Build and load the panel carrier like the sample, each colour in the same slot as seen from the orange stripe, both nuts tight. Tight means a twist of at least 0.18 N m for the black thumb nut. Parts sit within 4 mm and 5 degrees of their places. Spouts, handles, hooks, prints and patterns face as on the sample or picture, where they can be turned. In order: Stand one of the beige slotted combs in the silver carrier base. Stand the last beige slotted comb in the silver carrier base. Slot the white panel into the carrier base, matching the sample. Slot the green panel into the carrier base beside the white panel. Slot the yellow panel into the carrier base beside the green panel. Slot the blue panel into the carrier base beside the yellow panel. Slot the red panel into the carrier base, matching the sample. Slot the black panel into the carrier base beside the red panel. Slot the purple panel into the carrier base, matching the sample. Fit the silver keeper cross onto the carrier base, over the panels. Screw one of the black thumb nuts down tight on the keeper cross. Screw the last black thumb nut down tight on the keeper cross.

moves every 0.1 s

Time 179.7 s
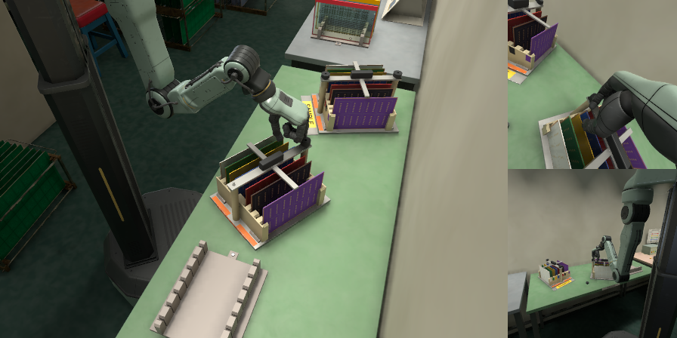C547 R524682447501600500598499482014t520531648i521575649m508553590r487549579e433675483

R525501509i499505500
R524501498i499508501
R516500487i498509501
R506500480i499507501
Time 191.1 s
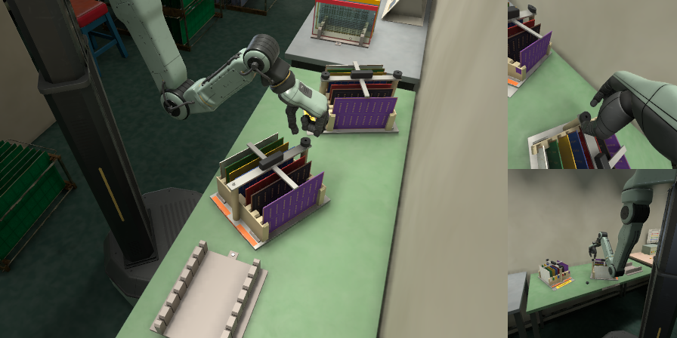C547 R534672446500600500598500482023t519526649i520586650m508552590r487549580e446672477

R492492515500488500500i500501500
R491506517500483501500
R489513520501482501500
R488516523501483500500
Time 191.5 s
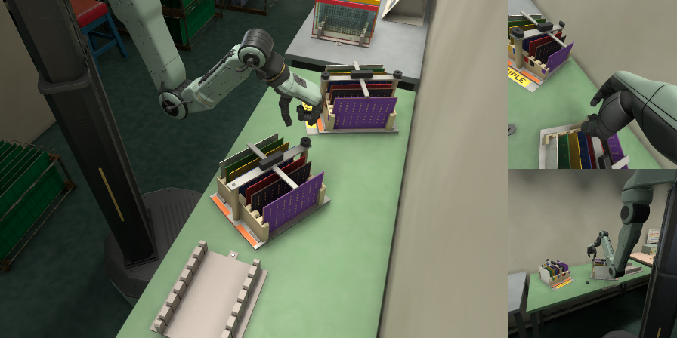C547 R530673454500600500600500505025t519526649i520586650m508552590r487549580e443672478

R487518526500483500500
R486519527500483500500
R486519527501483500500
R486519527501482500500
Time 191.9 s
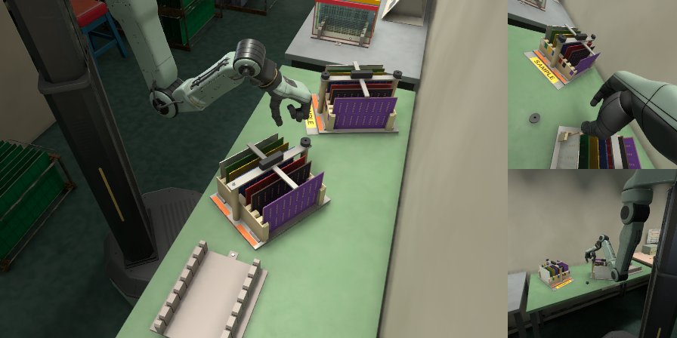C547 R524681466500600500595500531025t519526649i520587650m508552590r487549580e434675483

R486519526500482500500
R487519525500483501500
R488518523501483501500
R490517519501483500500
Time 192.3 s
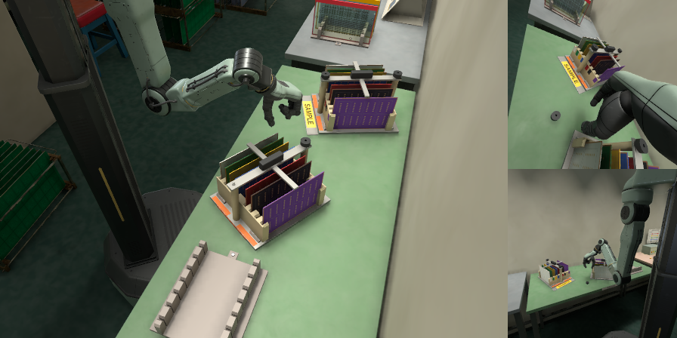C547 R518690477500600499583500556025t519526649i520587650m508552590r487549580e428676487

R492515515501483500500
R492520515501486500500
R492527517500491500500
R492534515500495501500
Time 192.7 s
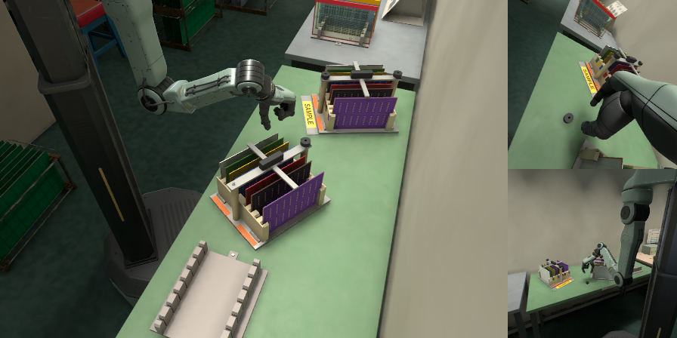C547 R514699484500600500570500572025t519526649i520587650m508552590r487549580e424676489

R494538512
R496533507
R498524503
R500513500500500499500
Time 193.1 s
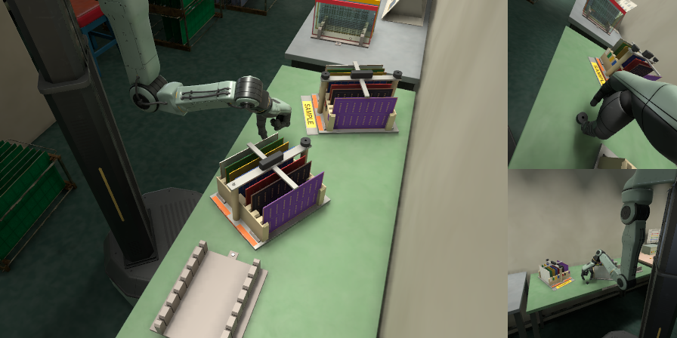C547 R512713488499600500568500573025t519526649i520587650m508552590r487549580e418676492

hold
hold
hold
hold
R500507500
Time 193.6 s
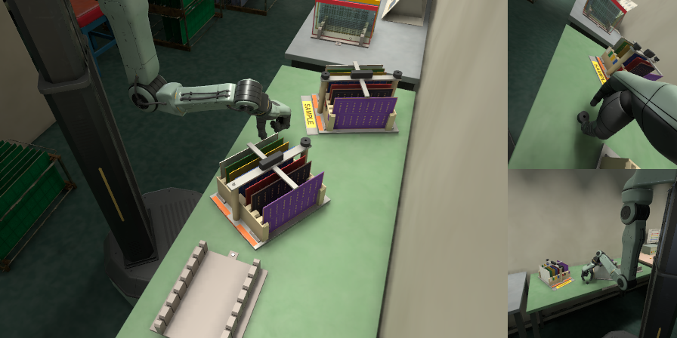C547 R512715488500600500568500573025t519526649i520587650m508552590r487549580e417676492

R500515500t500502500i499499500
R499516500t500501500
R500513500t500505499i500496499m500500499r500500499
R500508500t500501500i500499500m500501500r500499500
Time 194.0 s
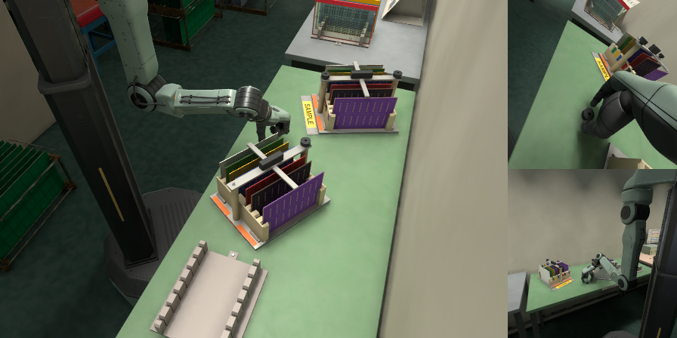C547 R512721488500600500568500573022t519528648i520585650m508552589r487549580e416676493

Rm500501500r500499500
Rt500502500i500497500m500500499r500500499
Rt500501500i500499500m500500501r500501500
Rt500503500i500496500m500500501
Rt500504500i500496500
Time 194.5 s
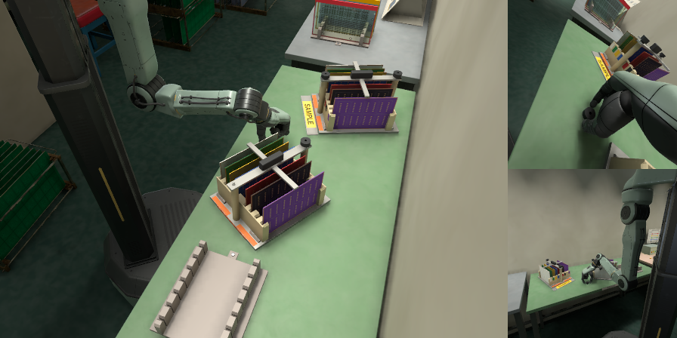C547 R512722488500600500568500573018t519530648i520582650m508553590r487549580e416676493

Ri500495500
Rt500504500i501495500
Rt500503500i501495500
Rt500503500i501495500
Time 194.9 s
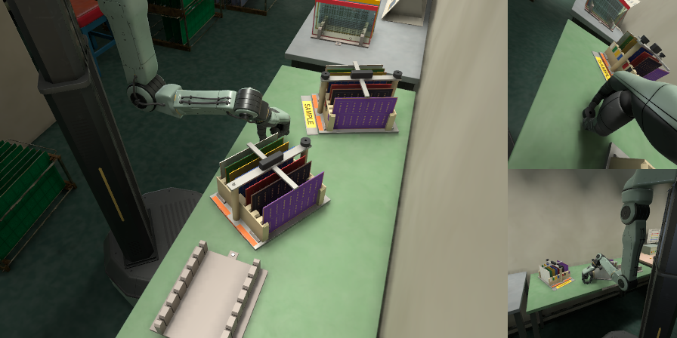C547 R512721488500600500568500573012t520534649i521577650m508553590r487549580e416676493

Rt500502499i500498499m500500499
Rt500506498i500495498m500500497r500500498
Rt501510497i501491497m500499496r500500496
Rt501509498m500500496
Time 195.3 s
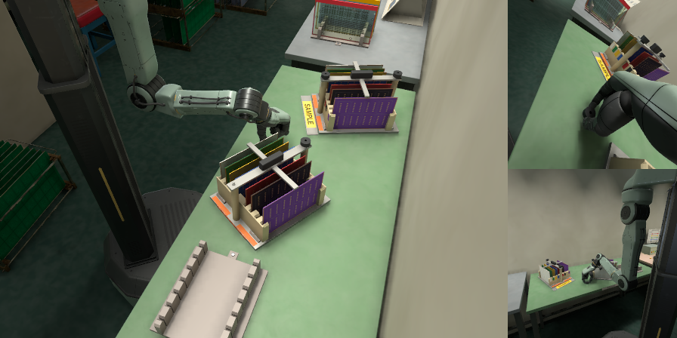C547 R512722488500600500568500573010t520535648i521577650m508552586r487549577e416676493

Rm500500496r500500497
Rm500500496r500500497
Rm500500496r500500497
Rm500500496r500501497
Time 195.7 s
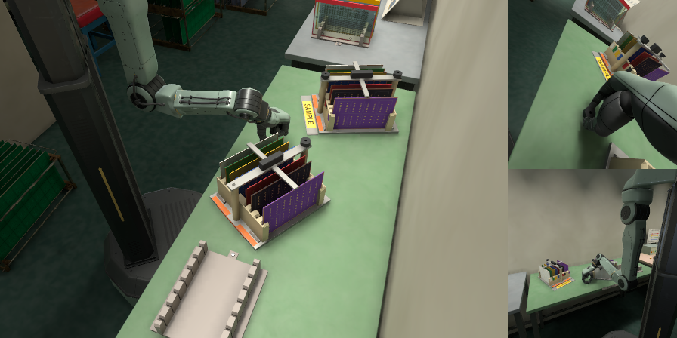C547 R512722488500600500568500573010t520535648i521576650m508553581r487549573e416676493

R500498500m500500496r500501497
R500492500
R500483500m500501497r500501497
R500470498
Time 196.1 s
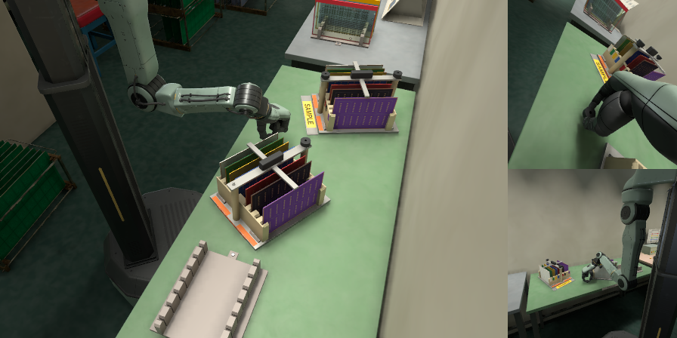C547 R512716488500600500568500573011t520535648i521576650m508553577r487550569e416676492

R499459495
R497454489r500501498
R494454483
R492458476500503501500
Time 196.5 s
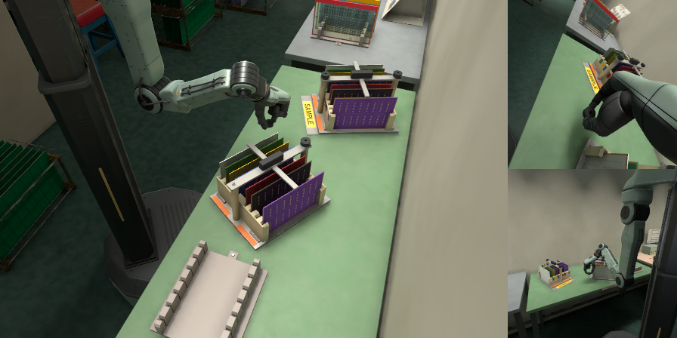C547 R510696482501600500569500573011t520535648i521576650m508554576r487551567e422676490

R491465473500506501500
R492474475500511501500
R493482477500515501500
R493485476500517501500
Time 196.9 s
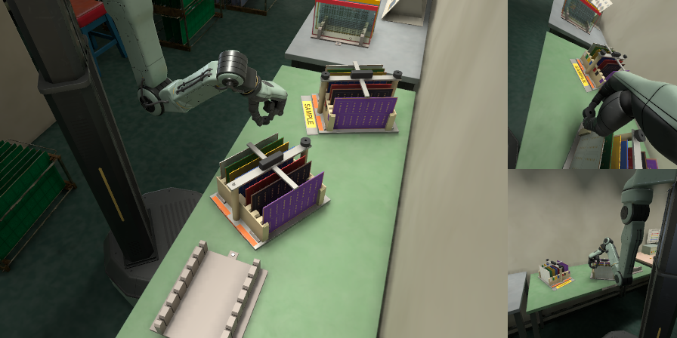C547 R506685471500600500581500559011t520535648i521576650m508554576r487552567e425676487

R491486472500518500500
R489487466500518500500
R487487462499518501500
R487487459499518501500
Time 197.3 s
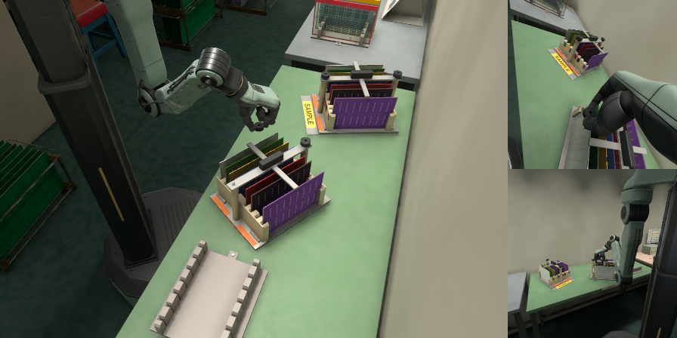C547 R501679455500600500594500534011t520535648i521576650m508554576r487552567e425676485

R487488458499518500500
R486488457499518500500
R486488457500518501500
R486488457500518501500
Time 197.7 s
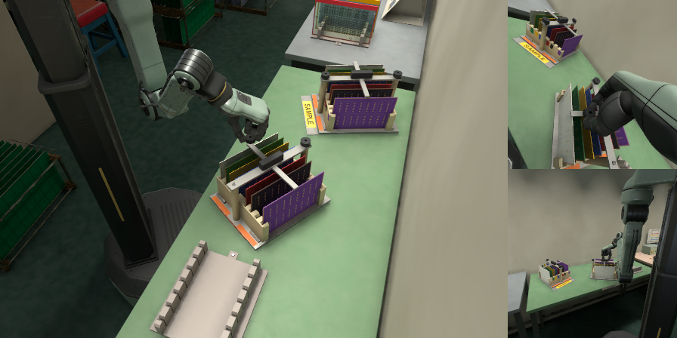C547 R495674436501600501600499506011t520535648i521576650m508554576r487552567e427675480

R486487456499518501500
R486487457499518501500
R487489459499518501500
R490492467499518500500
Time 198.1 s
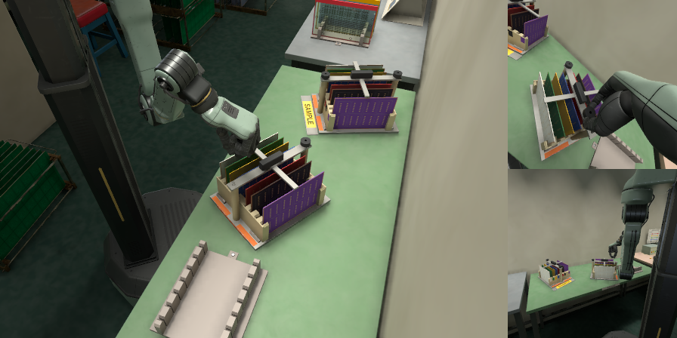C547 R489668418500600501598500479011t520535648i521576650m508554576r487552567e430674471

R492497475499517500500
R493509476499511501500
R492520476499505501500
R495523484
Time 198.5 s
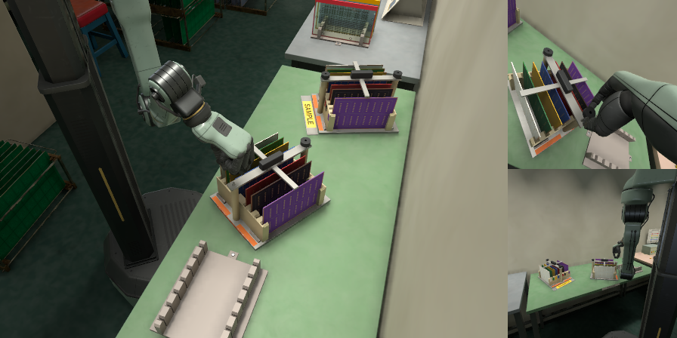C547 R486673408500600501594500465011t520535648i521576650m508554576r487552567e429674470

R498519494
R500511499
R500503501
hold
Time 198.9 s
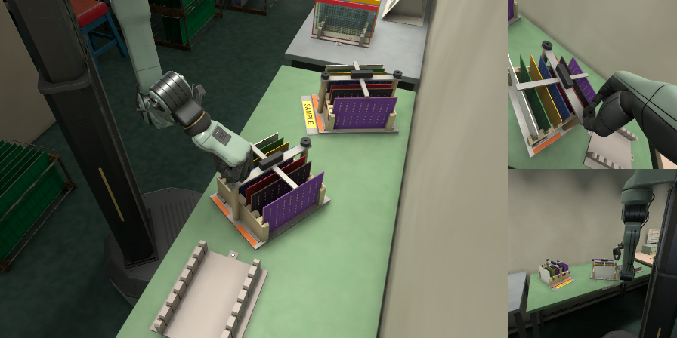C547 R486677407500600500594500465011t520535648i521576650m508554576r487552567e427674473

hold
hold
R500502500
R499505500
